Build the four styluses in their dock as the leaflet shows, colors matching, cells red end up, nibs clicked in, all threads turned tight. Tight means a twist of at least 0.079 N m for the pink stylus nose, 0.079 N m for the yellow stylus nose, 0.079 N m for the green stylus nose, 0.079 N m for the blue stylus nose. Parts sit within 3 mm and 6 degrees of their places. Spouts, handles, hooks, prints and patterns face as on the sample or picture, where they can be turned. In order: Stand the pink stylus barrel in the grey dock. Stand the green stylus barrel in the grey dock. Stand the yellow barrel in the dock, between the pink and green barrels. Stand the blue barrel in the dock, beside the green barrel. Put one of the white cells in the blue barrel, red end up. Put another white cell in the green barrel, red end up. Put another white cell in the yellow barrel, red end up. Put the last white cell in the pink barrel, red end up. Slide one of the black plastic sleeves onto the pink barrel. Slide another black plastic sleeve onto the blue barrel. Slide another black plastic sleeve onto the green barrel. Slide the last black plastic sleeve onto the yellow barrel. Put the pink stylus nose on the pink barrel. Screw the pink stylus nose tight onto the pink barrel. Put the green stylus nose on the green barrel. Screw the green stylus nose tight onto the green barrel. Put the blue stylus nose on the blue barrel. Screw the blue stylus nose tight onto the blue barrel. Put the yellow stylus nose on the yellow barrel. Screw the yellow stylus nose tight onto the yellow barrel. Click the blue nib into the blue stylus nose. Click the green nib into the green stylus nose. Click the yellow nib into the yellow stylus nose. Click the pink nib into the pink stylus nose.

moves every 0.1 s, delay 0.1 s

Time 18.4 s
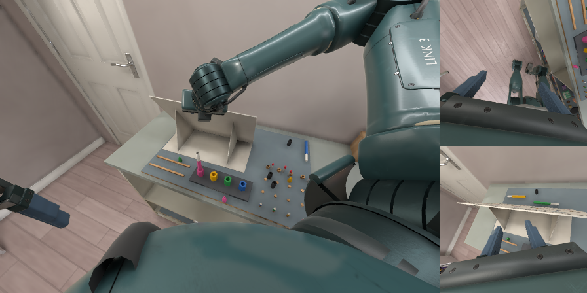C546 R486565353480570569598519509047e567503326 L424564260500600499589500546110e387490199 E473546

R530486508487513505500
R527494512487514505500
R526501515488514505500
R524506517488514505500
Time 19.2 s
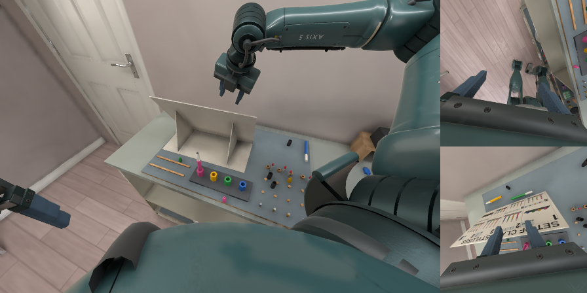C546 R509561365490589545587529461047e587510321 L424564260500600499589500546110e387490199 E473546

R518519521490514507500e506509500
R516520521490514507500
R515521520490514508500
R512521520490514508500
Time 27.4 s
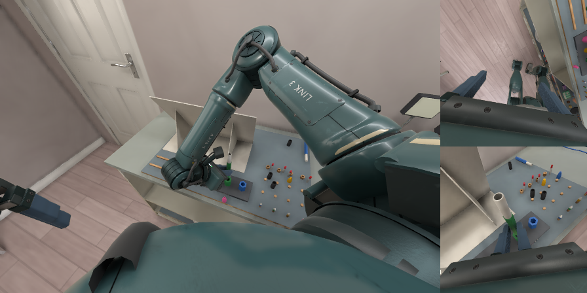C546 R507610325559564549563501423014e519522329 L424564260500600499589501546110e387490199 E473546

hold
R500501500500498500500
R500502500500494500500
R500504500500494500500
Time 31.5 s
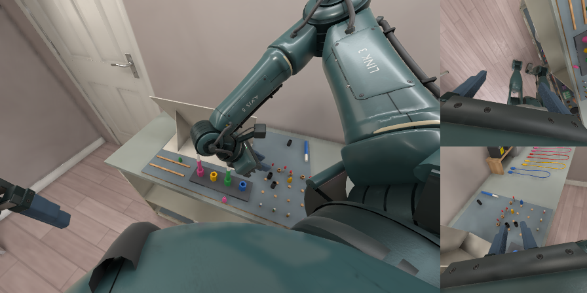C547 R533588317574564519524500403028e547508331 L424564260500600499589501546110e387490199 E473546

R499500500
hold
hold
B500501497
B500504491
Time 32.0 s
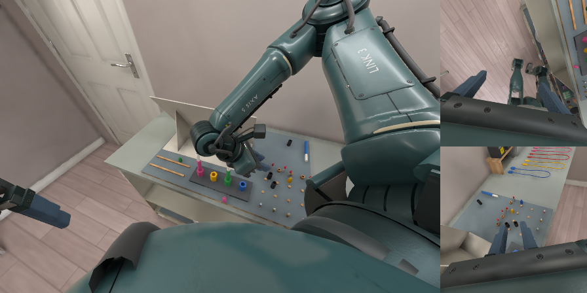C546 R533588317574564519525501403028e547508331 L424564260500600499589501546110e387490199 E473546

B500507484
B500509478
B500511472
B500514466
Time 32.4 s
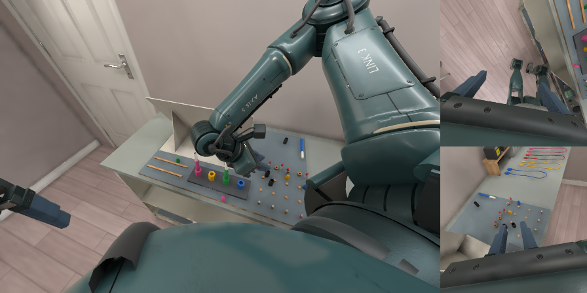C546 R533588317574564519525501403028e547508331 L424564260500600499589501546110e387490199 E473546

B500516460
B500518454
B500521449
B501523445
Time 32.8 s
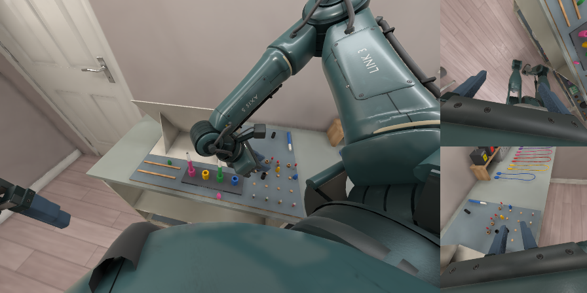C546 R533588317574564519525501403028e548508330 L424564260500600499589501546110e385490200 E473546

B501524439
B501526435
B501528431
B501529428
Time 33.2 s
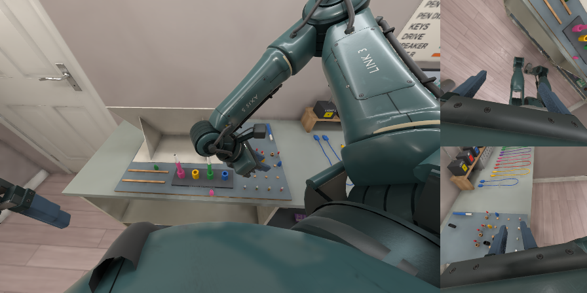C547 R533589317574564519525501403028e548508329 L424564260500600499589501546110e385490201 E473546

B502530425
B502532421
B502533418
B502533417
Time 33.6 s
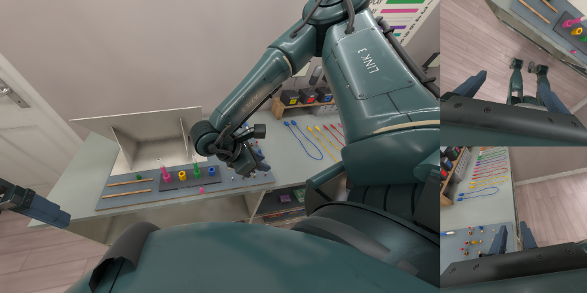C547 R533588317574564519525501403028e549508329 L424564260500600499589501546110e384490202 E473546

B502533417
B502534416
B502535415
B502535414
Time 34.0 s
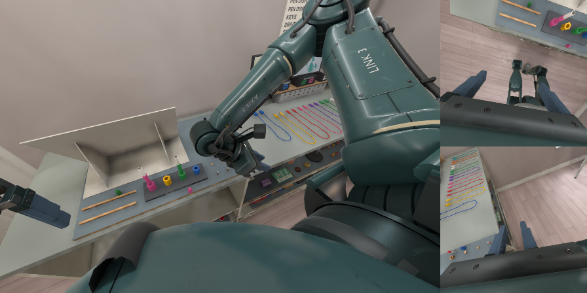C547 R533588317574564519525501403028e549508329 L424564260500600499589501546110e384490202 E473546

B502534415
B502533416
B501532419
B501532420
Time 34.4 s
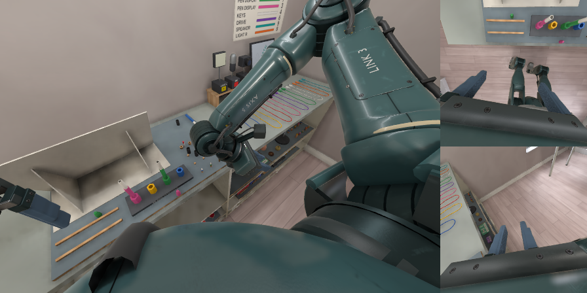C546 R533588317574564519525501403028e547508331 L424564260500600499589501546110e387490199 E473546

B502531423
B502530427
B501529429
B501527432
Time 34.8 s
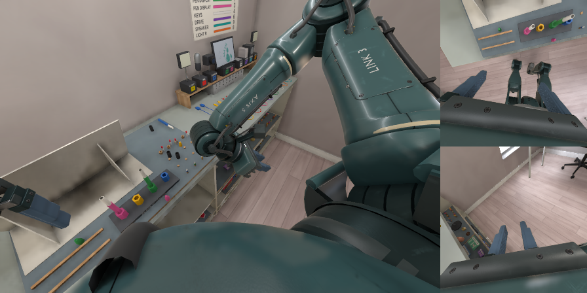C546 R533588317574564519525501403028e547508331 L424564260500600499589501546110e387490199 E473546

B501525437
B501524441
B500522446
R500500500 B500519452
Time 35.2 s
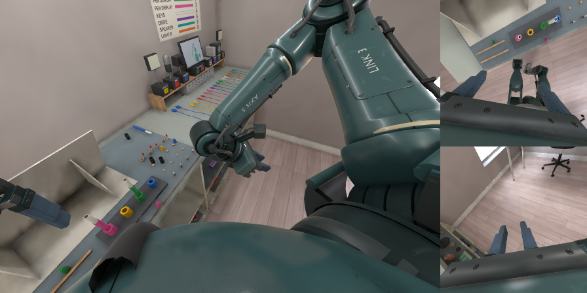C547 R533588317574564519525501403028e548508330 L424564260500600499589501546110e385490200 E473546

B500517458
B501515463
B500513469
B500510475
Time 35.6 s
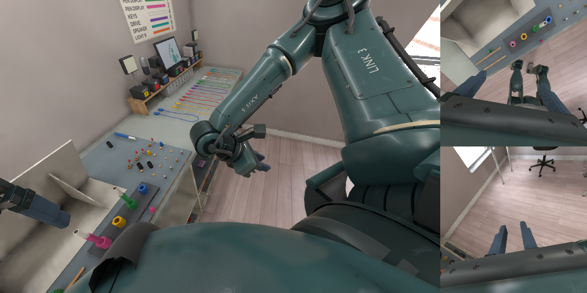C546 R533588317574564519525501403028e547508331 L424564260500600499589501546110e387490199 E473546

B500507482
B500505488
B500502494
hold
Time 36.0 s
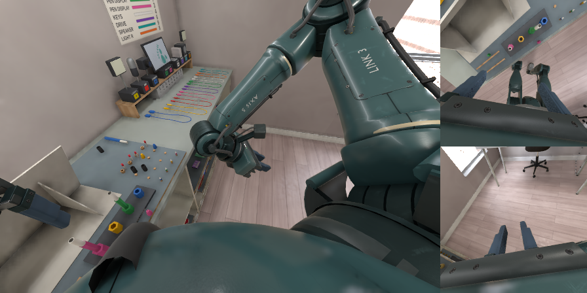C547 R533589317574564519525500403028e547508331 L424564260500600499589501546110e387490199 E473546

hold
hold
hold
E504500
E523500
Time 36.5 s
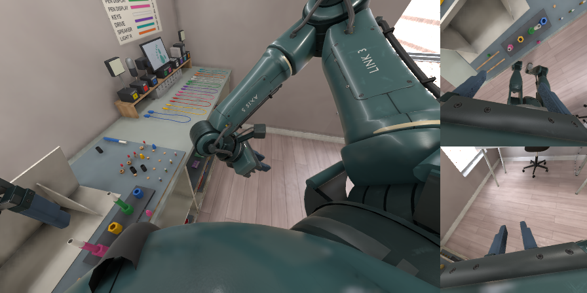C546 R533588317574564519525501403028e547508331 L424564260500600499589501546110e387490199 E473546

E553500
E587500
E615500
E631500
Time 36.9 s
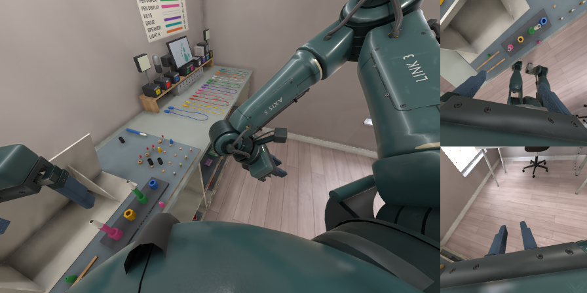C546 R549588309576564506507501400028e565508321 L431564273500600499596501529110e383490220 E483546

E631500
E615500
E586500
hold
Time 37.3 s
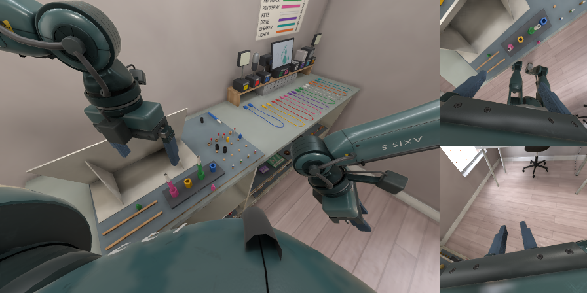C547 R586588268566564461449501414028e606508268 L469564305499600500595501470110e399490288 E518546

hold
hold
hold
hold
